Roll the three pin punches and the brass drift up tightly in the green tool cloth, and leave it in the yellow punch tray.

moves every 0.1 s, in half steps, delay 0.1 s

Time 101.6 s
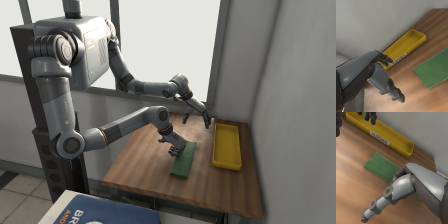C529 R517665450486597519595519474049t549468609i523533595m506534591r488532590e427615394 L544644484500600500403500523096t517511622i529396624m506395625r482395621e449618541

R554504488500490500500m500501502
R559504486502490500500m500502504
R559502486502492500500m500502504
R550490487500492500500m500502503
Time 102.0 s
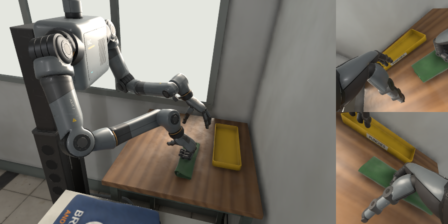C529 R528666447485597518596518481049t549468609i523533595m506533590r488531590e436613394 L544644484500600500403500523096t517511622i529396624m506395625r482395621e449618541

R538480487500494500500m500501501
R517460480e515484480
R492448469500500498500 L498498498
R470462439499502494500 L495500481
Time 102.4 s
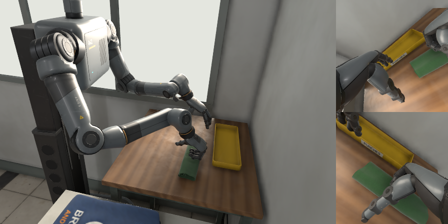C529 R537661444484597518597518485049t549468609i523533595m506535592r488532590e442610393 L544644484500600500403500523096t517511622i529396624m506395625r482395621e449617541

R458484411499504492500 L492504460e508498487
R454494396499504492500 L487508436e523492491
R455494394499504494500 L483510419e535488493
R456494399497504493500 L482512413e538486485
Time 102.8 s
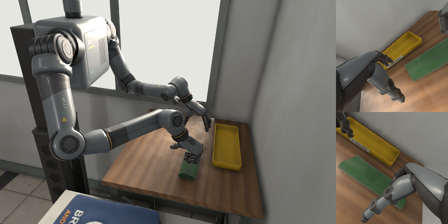C529 R529656427490598517598513482049t549468609i523533595m506535592r488532590e429608381 L542645476500600500403500523096t517511622i529396624m506395625r482395621e451617539

R458494401497504492500 L483512411e547480483
R460494411499504492500 L483512411e555474484
R465496422499504494500 L482512415498500500500e559470482
R476498442 L485510425e553468481
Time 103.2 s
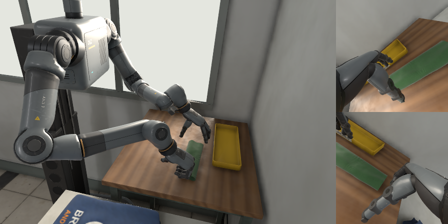C529 R520654405497599516598507479049t549468609i523533595m506535592r488532590e413602371 L538648456500600501403500523096t517511622i529396624m506395625r482395621e462612535

R485498464498502498500 L488508440e545470480
R494498483 L492504458e531478482
L494502473e518486486
L498502488
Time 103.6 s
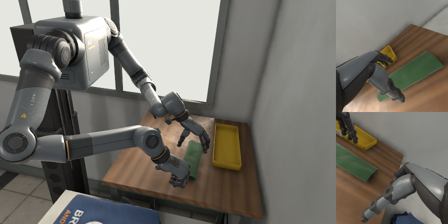C529 R516654396499599516597505477049t549468609i523533595m506535592r488532590e407598367 L536650443500600501403500523096t517511622i529396624m506395625r482395621e472606531

L499500496
hold
hold
hold
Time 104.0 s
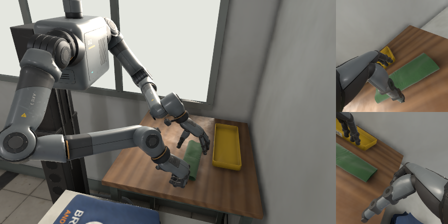C529 R516654396499599515597505477049t549468609i523533595m506535592r488532590e407598367 L535650441500600500403500523096t517511622i529396624m506395625r482395621e473605530

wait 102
L503516496500504498500t500499501i500501501m500501500r500501500
L505532491499506496500
L503540490499504496500
L501542494
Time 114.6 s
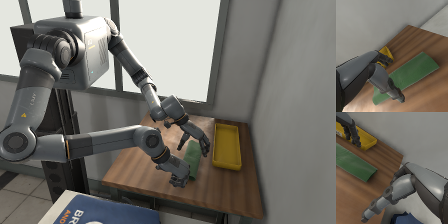C529 R516654396499599515597505477049t549468609i523533595m506535592r488532590e407598367 L536653440501600500403501526096t517511623i529397624m506395625r482396621e472606529

L500534498
L500524502
L500518502498502500500
L500514500
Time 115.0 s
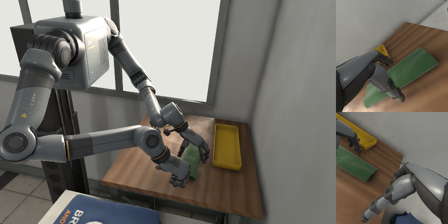C529 R516654396499599515597505477049t549468609i523533595m506535592r488532590e407598367 L536661439502600500404502526096t517510623i529399625m506396625r482396621e471607528

L500508500500500500500
hold
hold
R502500500
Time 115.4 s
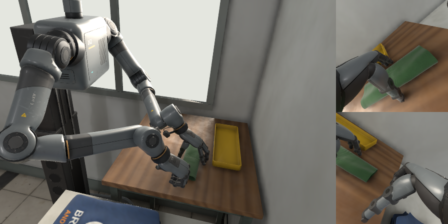C529 R516654396499599515597505477049t549468609i523533595m506535592r488532590e407598367 L536663439503600499404503527096t517510623i529399625m506396624r482396621e470607527

hold
L500504502
L500506500
Lm500501500
hold
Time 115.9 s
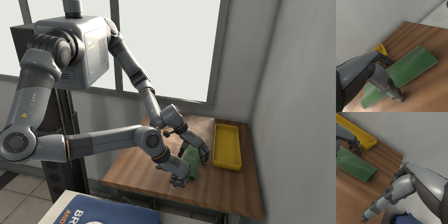C529 R517654396499599515597505477049t549468609i523533595m506535592r488532590e407598368 L536663439503600499404503527096t517510623i529399625m506396624r482396621e470607527

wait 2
L498506502t500492501i500504499m500506500r500505500
L496506501i500504500
Lt500492501r500505500
Lt501492501i500504500m500506501r500505500
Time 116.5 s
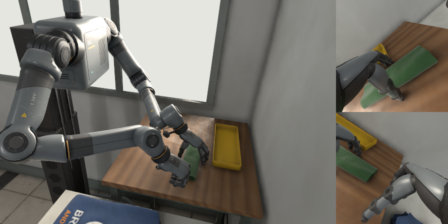C529 R517654396499599515597505477049t549468609i523533595m506535592r488532590e407598368 L536663439503600499404503527091t516508623i528402625m506399624r483400621e470607527

Lt501492501m500506501r500505500
Li500504500m500506501r500505500
Lt500493501i500504500m500506501r500505500
L500506502t500492501m500505500r500505500
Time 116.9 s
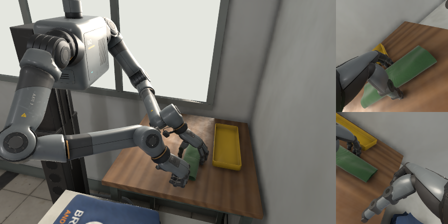C529 R516654396499599515597505477049t549468609i523533595m506535592r488532590e407598368 L536662439502600499404503527084t517505623i528407625m506402624r483406621e470607527

Li500504500m500505500r500505500
Li500504500m500505500r500505500
Lm500505500r500505500
Lt501493500i500504500m500505500r500505500
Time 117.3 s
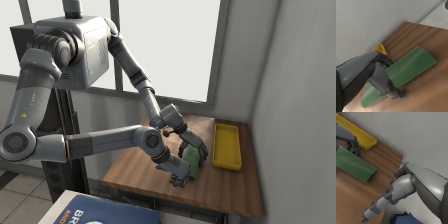C529 R516654396499599515597505477049t549468609i523533595m506535592r488532590e407598368 L536662439502600499404502527077t516502623i527410625m506407624r484411621e470607527

Li500504500m500505500r500505500
Li500504500m500505500r500505500
L500506502t500492501i500504500m500505500r500505500
Lt500492501i500504500m500505500r500505500
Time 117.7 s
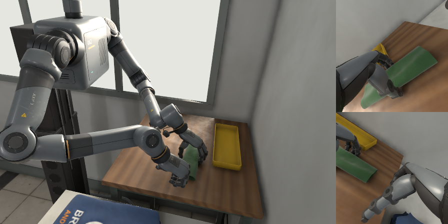C529 R516654396499599515597505477049t549468609i523533595m506535592r488532590e407598368 L536662439502600499404502527070t517500623i527414625m506412624r484417621e470607527

Li500504500m500505500r500505500
L502506502i500504500m500505500r500505500
Li500505500m500505500r500505500
Lm500505500r500505500
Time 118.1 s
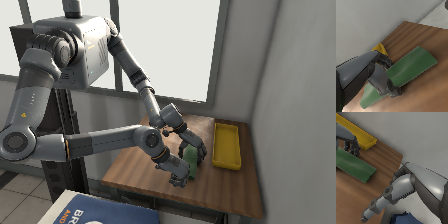C529 R516654396499599515597505477049t549468609i523533595m506535592r488532590e407598368 L536662439502600499404502527064t516498623i527417625m506418624r485422621e470607528

Li500505500m500505500r500505500
Lt500497500i500505500m500505500r500505500
Lt500499500i500505500m500505500r500505500
Li500505500m500505500r501506500
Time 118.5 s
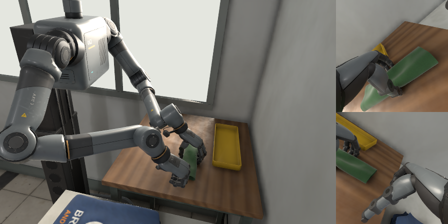C529 R517654396499599515597505477049t549468609i523533595m506535592r488532590e407598368 L536662439502600499404502527060t516498623i526421625m506423625r485426621e470607527

Li499506500m500505500r501506499
Li499506500m500506500r501507499
Li499506500
Li499507499m500506499r501506499
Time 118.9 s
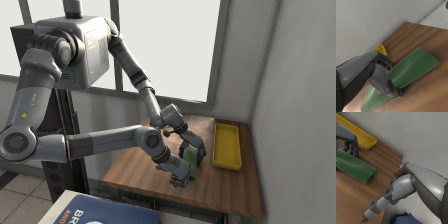C529 R517654396499599515597505477049t549468609i523533595m506535592r488532590e407598368 L536662439503600499404503527059t517501623i526424625m506426625r485430622e470607528

Lt500497500i499508499m500506499r500501499
Lm500506499
Li500502500m500501500
Lt500486501i499508499m500504499r500501500
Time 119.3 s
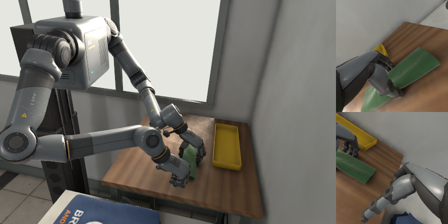C529 R517654396499599515597505477049t549468609i523533595m506535592r488532590e407598368 L536662439503600499404503527058t517502623i526426625m506428625r485431621e470607528

Lt501474500i499514497m500507498r500502500
Lt501465498i498519495m500510497r500504499
hold
Lm500511497
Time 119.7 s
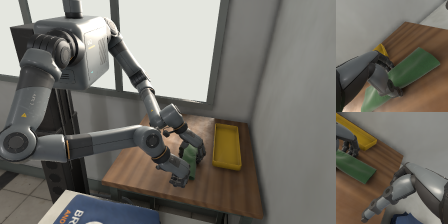C529 R517654396499599515597505477049t549468609i523533595m506535592r488532590e407598368 L536662439503600499404503527057t517500623i526426625m506428625r485430621e470607528

hold
hold
hold
hold
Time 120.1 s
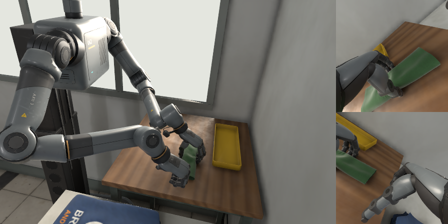C529 R517654396499599515597505477049t549468609i523533595m506535592r488532590e407598368 L536662439503600499404503527056t517500623i526427625m506428625r485431621e470607528

hold
hold
hold
hold
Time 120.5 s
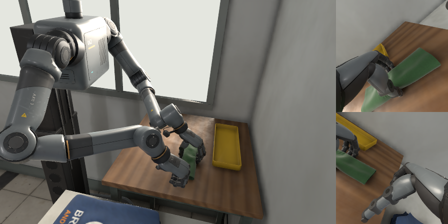C529 R517654396499599515597505477049t549468609i523533595m506535592r488532590e407598368 L536662439502600499404503527056t517500623i526427625m506428625r485431621e470607527

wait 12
L500502502
L498504502
L498504502
L498504502t502466497
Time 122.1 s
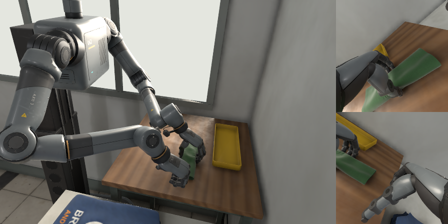C529 R517654396499599515597505477049t549468609i523533595m506535592r488532590e407598368 L536662439502600499404503527055t517500623i526428625m506429625r485431621e470607528

L502500502t502474494i499517496m500512498r500502500
L502498502
L500498502t502476494i498519495m500513497r500502500
L500498502t503473493i498520494m500515496
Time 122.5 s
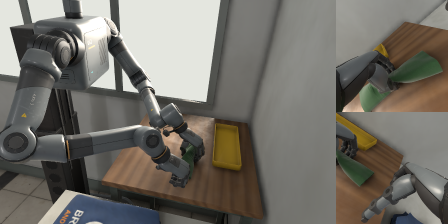C529 R517654396499599515597505477049t549468609i523533595m506535592r488532590e407598368 L536661439503600499404503527028t516482624i525437624m506436625r486435620e470607528

L500498502t503473493
L500504502t502480495i499515496m500510498r500501500
Lt502483496i499512497m500510498
Lt502481495i499514496m500511497
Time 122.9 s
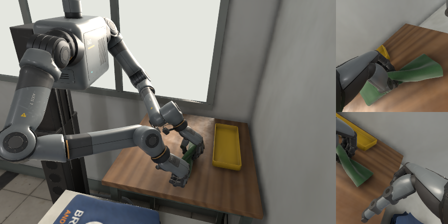C529 R516654396499599515597505477049t549468609i523533595m506535592r488532590e407598368 L536659439503600499404503527014t516475622i524445623m506444624r486436620e471607528

Lt503477494i499515495m500512496r500501500
Lt501488499i500503499m500504498r500503501
Lt502477495i499509496m500507497r501508501
Lt504467490i499515493m500510495r501513501
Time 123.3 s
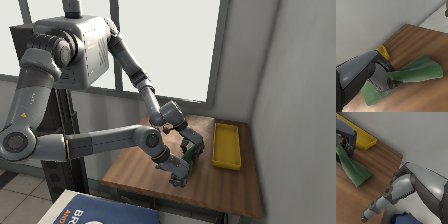C529 R516654396499599515597505477049t549468609i523533595m506535592r488532590e407598368 L536659439503600499404503527014t516476623i524447625m506445626r486438620e471607528

L499512504t504467489r501512500
Li499517493
Lm500512495
Lr501507497
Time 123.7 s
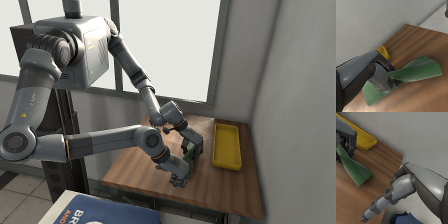C529 R516654396499599515597505477049t549468609i523533595m506535592r488532590e407598368 L536659439503600499404503527013t516475624i524445625m506445626r487448622e471607528

Lt504467488i498518492
Lt504466488i498519492m500512494
hold
Lm500513494
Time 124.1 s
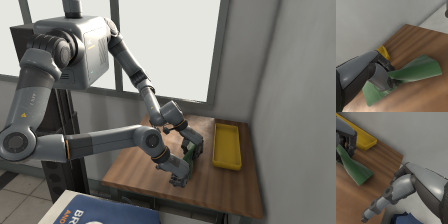C529 R516654396499599515597505477049t549468609i523533595m506535592r488532590e407598368 L536659439503600499404503527013t517475624i524445625m506445626r487450622e471607528

hold
Li498520491
hold
hold
hold
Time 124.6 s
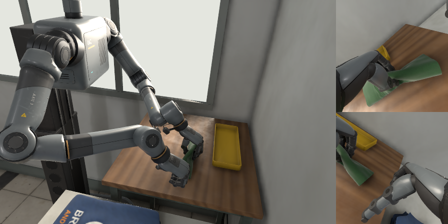C529 R516654396499599515597505477049t549468609i523533595m506535592r488532590e407598368 L536659439503600499404503527013t517475624i524445625m506445626r487450622e471607528

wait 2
L499512504
L499508504
L499504504
L499498504t503465488
